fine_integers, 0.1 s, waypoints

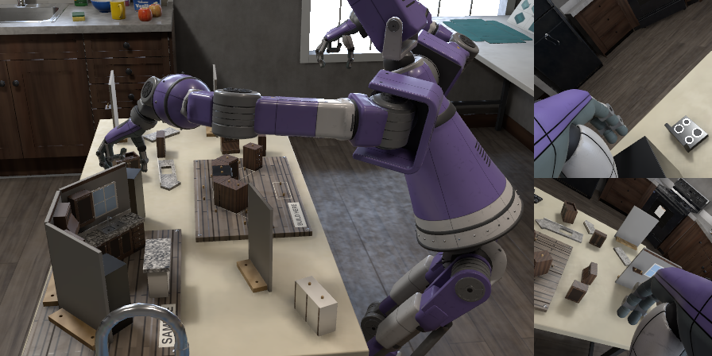R 346 -426 287, 0 0 -100, 99 17 0, 63, tips 15 7 124, 23 86 125, 6 85 125, -10 40 66. L 693 222 160, 0 0 -100, -97 -25 0, 75, tips 15 -1 125, 24 -92 126, 6 -91 126, -10 -40 66. Base. Camera -148 1413 831, 33 -83 -44, -93 -37 1
34594,-42551,28723,20223,24013,5,6314,1490,735,12438,2345,8550,12545,648,8549,12531,-1014,4050,6581,69325,22173,16030,-24814,19199,-20,7515,1523,-146,12457,2376,-9201,12577,615,-9121,12560,-987,-3995,6586,0,0,0

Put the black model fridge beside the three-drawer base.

34585,-42571,28738,20180,24136,-20,6351,1496,743,12440,2342,8567,12545,644,8565,12534,-1019,4088,6564,69317,22139,13334,-24810,19200,-12,6316,1525,-688,12455,2376,-8771,12577,612,-8312,12561,-989,-3980,6581,0,-1,3
